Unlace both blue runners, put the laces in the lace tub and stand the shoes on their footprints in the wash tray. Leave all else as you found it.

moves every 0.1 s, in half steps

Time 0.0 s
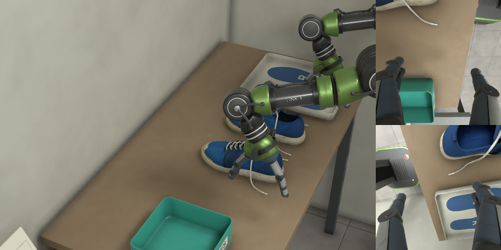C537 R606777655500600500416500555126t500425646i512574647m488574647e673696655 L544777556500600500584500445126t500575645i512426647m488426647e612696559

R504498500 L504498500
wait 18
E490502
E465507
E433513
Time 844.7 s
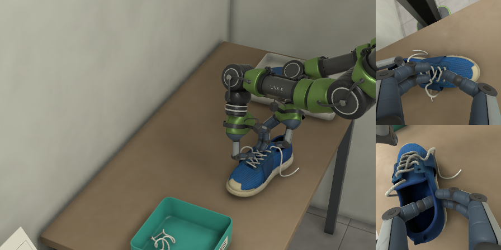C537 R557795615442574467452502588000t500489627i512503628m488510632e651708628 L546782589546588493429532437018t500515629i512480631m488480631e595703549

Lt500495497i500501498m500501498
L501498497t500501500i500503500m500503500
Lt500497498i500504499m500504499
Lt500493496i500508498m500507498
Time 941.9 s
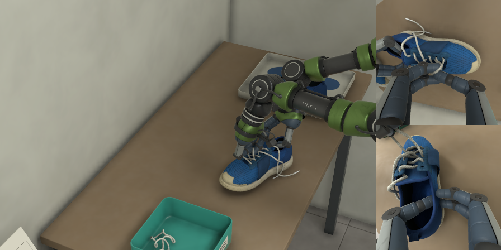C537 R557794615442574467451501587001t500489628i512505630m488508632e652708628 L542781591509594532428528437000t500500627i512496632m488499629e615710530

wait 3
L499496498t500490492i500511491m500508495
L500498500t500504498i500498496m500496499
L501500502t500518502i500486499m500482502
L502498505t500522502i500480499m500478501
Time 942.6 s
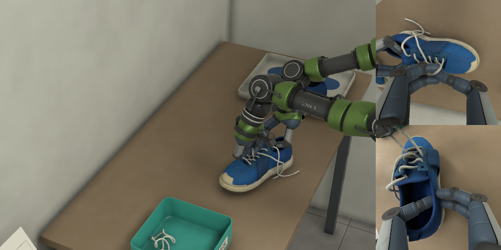C537 R557794615442575467452501587001t500489628i512505630m488509632e651708628 L541781591509595531428528436000t500504626i512493631m488495629e615710530

L508486507t500519503i500480499
L510474508t500513501i500487499m500489500
L507466510500504496500i500495500
L499464512498508490500i500499500
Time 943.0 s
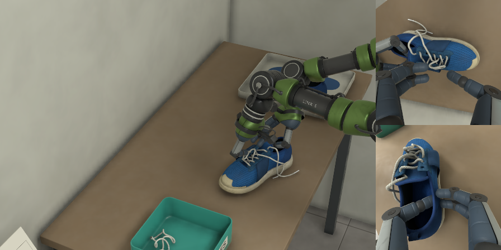C537 R557795615443575468452501588001t500489628i512505630m488509632e651708628 L542778592509595531428528437032t500524629i512474630m488476630e615710530

L488474523498514481500
L482486532495520474500
L477498541495524469500
L475500542495524469500
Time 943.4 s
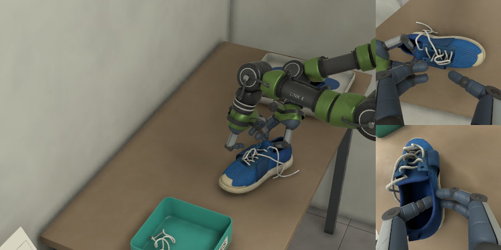C537 R557795615442575468453501588001t500489628i512505630m488509632e651708628 L540775596524593528426536443034t500526629i512475631m488476630e607709536

L482500532498518477500
hold
hold
L503498501
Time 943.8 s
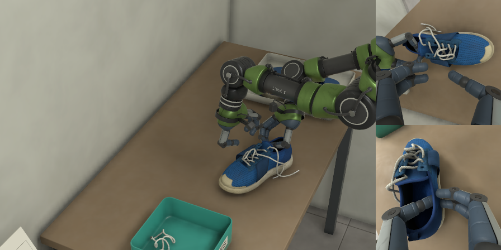C537 R557795615443575468453501588001t500489628i512504630m488509632e652708628 L538775600535590524426543449034t500526629i512475631m488476630e599706542

hold
hold
hold
L501506502502514499500t500496500i500504500m500504500
L503512503505530498500t500489500i500511500m500510500
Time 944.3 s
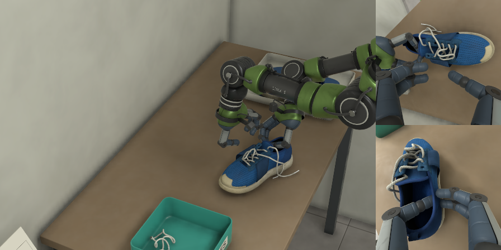C537 R557795615442575468453501588001t500489628i512505630m488509632e652708628 L538775600535590525426543449034t500526629i512475631m488476630e599706542

L502518504508542494500t500496498i500503499m500503499
L503520503508548494500t500498500i500502500m500502500
L502522504510548493500t500498500i500502500m500502500
L504522505511550495500t500492497i500506498m500506498
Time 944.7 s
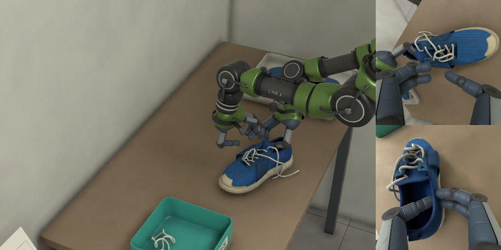C537 R557795615442575468453501588001t500489628i512505630m488509632e652708628 L539778600544588519417548471022t500520629i512480630m488481630e596705544

L504520505511550495500t500498501i500503501m500502501
L504520505511548495500t500499500i500501500m500501500
L503522503509548496500t500494497i500505498m500505498
L503522503509546496500t500499501i500502500m500502501
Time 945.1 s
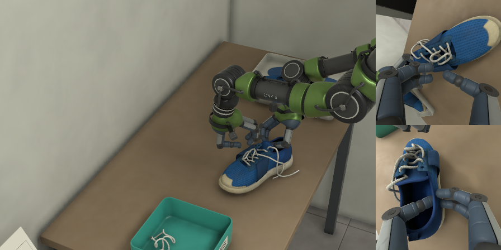C537 R557795615442575468453501588001t500489628i512505630m488509632e652708628 L539781601550586512414551494015t500516629i512484630m488484630e593703545

L508524503507538497500t500496499i500503499m500503500
L514528502507528497500t500503503i500500502m500499502
L520532504504516498500i500500501
L523534503
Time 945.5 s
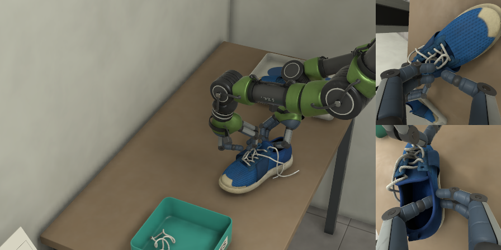C537 R557795615443575468453501588001t500489628i512505630m488509632e652708628 L541786601554584504416553515011t500514629i512486630m488486630e591702547

L519526503
hold
L507506501
hold
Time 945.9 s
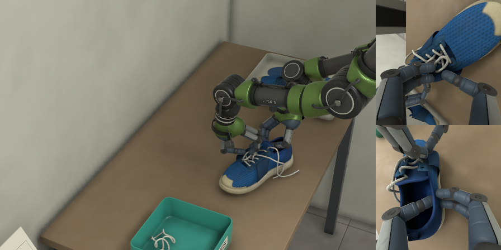C537 R557795615443575468453502588001t500489628i512504630m488509632e652708628 L542789601554584504416553516011t500514629i512486630m488486631e591702547

hold
Lt500497501i500504500m500504500
Lt500496501i500505500m500505500
Lm500505500
Lt500496501i500505500m500505500
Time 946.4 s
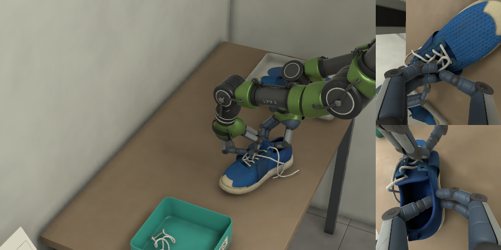C537 R557795615443575468453502588001t500489628i512504630m488509632e652708628 L543789601554584504416553516002t500510628i512490630m488490631e592702547

Lt500496501i500505500m500505500
Lt500496501i500505500m500505500
Lt500496501i500505500m500505500
Lt500496501i500506500m500505500
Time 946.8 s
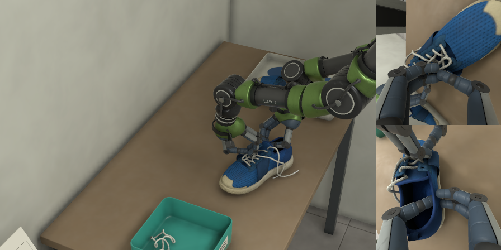C537 R557795615443575468452502588001t500489628i512504630m488509632e652708628 L543789601554584504416553516000t500506629i512493632m488495631e592702547

Lt500495500i500506499m500505500
Lt500497498i500504497m500503498
Lt500490493i500510493m500508494
Lt500484488i500515490m500513491
Lt500483487i500516489m500514491
hold
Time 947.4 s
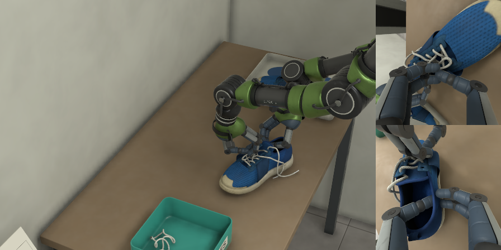C537 R557795615443575468452502588001t500489628i512504630m488509632e652708628 L543789601554584504416553516000t500503629i512494632m488499630e592702547

Lt500485488
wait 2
L500498500
L500496500
hold
L500496500
L501494497
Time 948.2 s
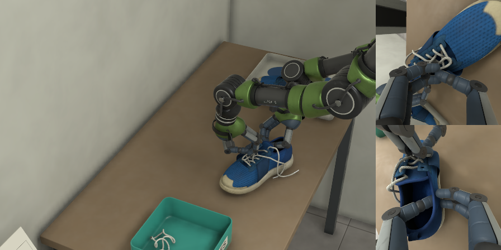C537 R557795615443575468452502588001t500489628i512504630m488509632e652708628 L543789601554584504416553516000t500503628i512494632m488500629e592702547

L499490498
L498484496
L495476494
L493468490
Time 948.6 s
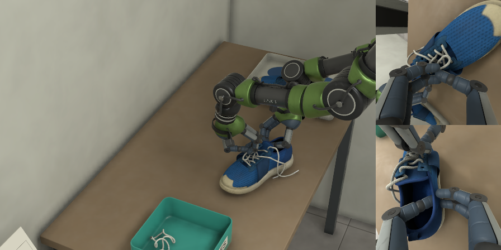C537 R557795615443575468452502588001t500489628i512504630m488509632e652708628 L542787601554584504416553516000t500503628i512494632m488500629e592703547

L492462486
L494454481
L495448474
L495442465
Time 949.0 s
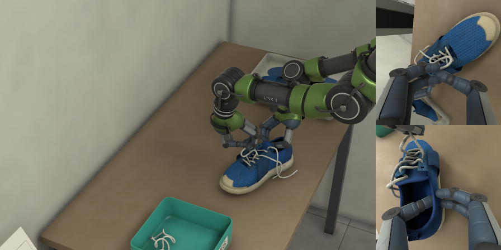C537 R557795615443575468452502588001t500489628i512504630m488509632e652708628 L541780598554584504416553515000t500503628i512494632m488500629e594704544

L499440454
L507440442
L511444438
L511460451
